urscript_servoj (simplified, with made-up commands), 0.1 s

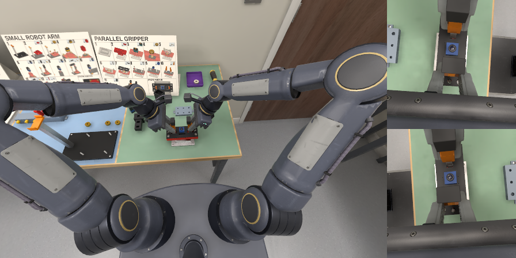R joints 6 32 28 112 -11 37 -63, 407 -20 108, 0 47 -88, 100 0 0, 21. L joints 11 28 26 114 -7 39 -73, 406 62 108, 0 -47 -88, -100 0 0, 21. Torso joints 431. Base. Head -4 58. Camera 41 -5 671, 53 -4 -85, -7 -100 0
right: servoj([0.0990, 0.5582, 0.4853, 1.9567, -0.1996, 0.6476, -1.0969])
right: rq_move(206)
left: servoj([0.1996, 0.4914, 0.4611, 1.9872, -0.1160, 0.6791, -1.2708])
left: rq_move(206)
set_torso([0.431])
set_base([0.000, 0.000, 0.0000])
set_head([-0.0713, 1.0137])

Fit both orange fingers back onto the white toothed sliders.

right: servoj([0.0984, 0.5636, 0.4821, 1.9596, -0.2032, 0.6393, -1.0971])
right: rq_move(255)
left: servoj([0.1976, 0.4980, 0.4583, 1.9898, -0.1191, 0.6701, -1.2696])
left: rq_move(255)
